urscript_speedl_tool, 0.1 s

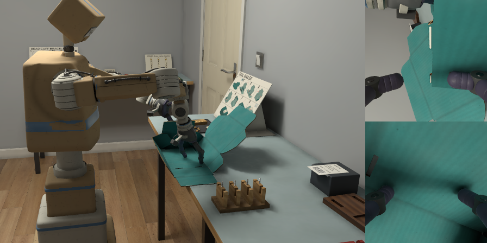R 51 570 1460, 23 94 24, -71 0 70, 73, tips 0 -45 146, 0 44 146. L 9 437 1570, 75 28 -60, -8 94 34, 44, tips 0 30 130, 0 -31 131. Base. Camera 589, 0 27 96, 100 -2 0

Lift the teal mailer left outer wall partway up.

speedl(in_tool([0.001, -0.006, 0.002, 0.00, 0.00, 0.00]), a=5) # right
rq_move(115) # right
set_thumb([0.000, 0.000, 0.000]) # right
set_index([0.000, 0.000, 0.000]) # right
speedl(in_tool([-0.060, -0.017, -0.079, -0.22, -0.02, 0.08]), a=5) # left
rq_move(164) # left
set_thumb([0.000, 0.000, 0.000]) # left
set_index([0.000, 0.000, 0.000]) # left
set_base([0.000, 0.000, 0.00])
